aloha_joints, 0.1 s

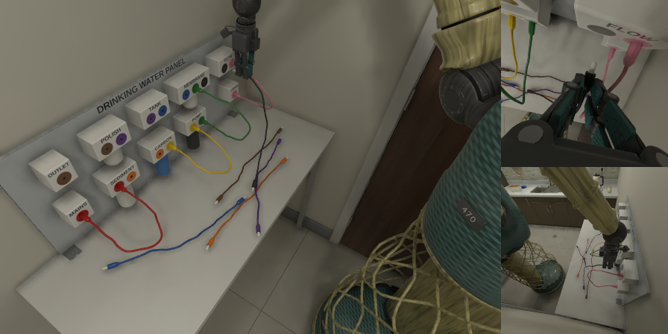R joints 161 35 -41 106 -22 -36 11, 483 -743 315, 1 -3 -100, -71 -71 1, 13. Torso joints 782. Base. Camera 683 231 867, -17 -67 -72, -98 20 4
[2.813, 0.619, -0.713, 1.856, -0.378, -0.628, 0.198, 0.12, 0.782, 0.000, 0.000, 0.000]

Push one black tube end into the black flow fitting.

[2.809, 0.623, -0.709, 1.846, -0.377, -0.632, 0.197, 0.00, 0.782, 0.000, 0.000, 0.000]
